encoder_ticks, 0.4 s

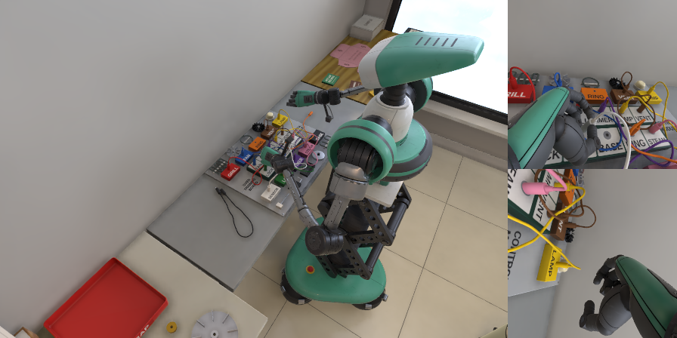R joints 8 70 -35 128 -10 -40 14, 482 -257 951, 70 -42 -57, 58 80 12, 17, tips 17 24 106, 17 69 108, 6 43 74, -10 41 66, -21 39 60. L joints -6 35 -25 124 28 -38 62, 402 41 898, 9 -76 -64, -99 -12 0, 1, tips 16 -36 105, 20 -57 108, 7 -45 62, -10 -43 56, -22 -42 50. Torso joints 323. Base. Camera -98 951 1942, 37 -55 -75, -83 -56 0
2135,2840,1650,3510,1939,1589,2212,17,17,24,106,17,69,108,6,43,74,-10,41,66,-21,39,60,1980,2448,1758,3454,2364,1614,2754,1,16,-36,105,20,-57,108,7,-45,62,-10,-43,56,-22,-42,50,323,0,0,2048

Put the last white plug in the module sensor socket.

2161,2968,1621,3442,1996,1788,2107,17,17,24,106,17,69,108,6,44,74,-10,41,66,-21,39,60,1979,2447,1758,3453,2365,1615,2754,0,19,-48,99,21,-44,100,7,-45,62,-10,-42,56,-22,-42,50,323,0,0,2048
